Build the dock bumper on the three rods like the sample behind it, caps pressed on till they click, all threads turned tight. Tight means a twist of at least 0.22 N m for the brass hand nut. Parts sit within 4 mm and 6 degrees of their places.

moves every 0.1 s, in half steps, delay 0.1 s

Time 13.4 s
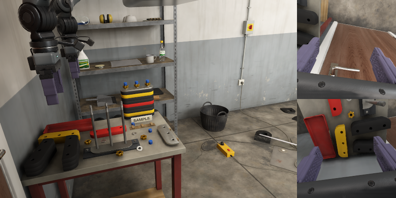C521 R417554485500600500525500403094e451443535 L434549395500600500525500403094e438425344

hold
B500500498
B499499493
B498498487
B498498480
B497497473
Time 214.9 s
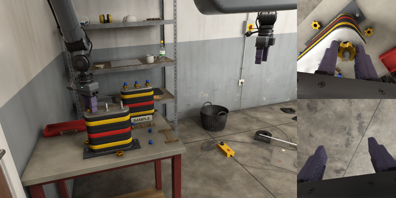C521 R648559523500600500570500571076e708456495 L435590462500600500432500574032e434456424

L500500500500614500500
L500500500500614500500
L500500500500614500500
L500500500500614500500
L500500500500614500500
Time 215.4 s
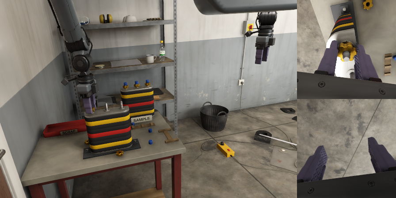C521 R648559523500600500570500571076e708456495 L435590462500600500534500594032e434455425

L500500500500614500500
L500500500500614500500
L500500500500614500500
L500500500500614500500
L500500500500614500500
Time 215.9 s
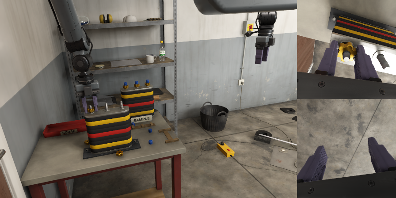C521 R648559523500600500570500571076e708456495 L435590462500600500599500513032e434455426

L500500500500614500500e500502497
L500500500500614500500
L500500500500614500500
L500500500500606500510
L500500500500566500500
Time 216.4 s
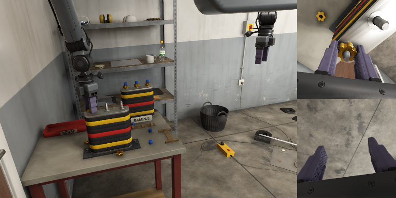C521 R648559523500600500570500571076e708456495 L435591462500600500558500419032e434455426

L500498500500522500500
L500498500500504500500
hold
hold
L500502500500450500500
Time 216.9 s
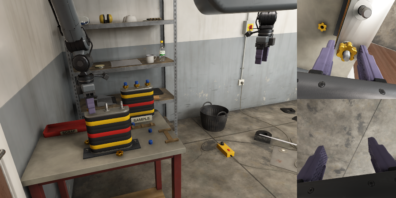C521 R648559523500600500570500571076e708456495 L435590462500600500541500409042e434455426

L500502500500402500500
L500500500500388500500
L500500500500386500500
L500500500500386500500
L500500500500386500500
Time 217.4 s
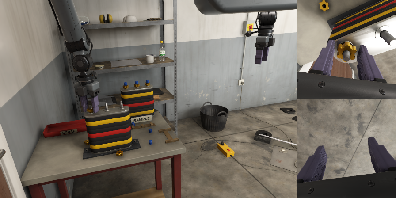C521 R648559523500600500570500571076e708456495 L435591462500600500599500487042e434455426

L500500500500386500500
L500500500500386500500
L500500500500386500500e500504490
L500500500500388500500
L500500500500388500500
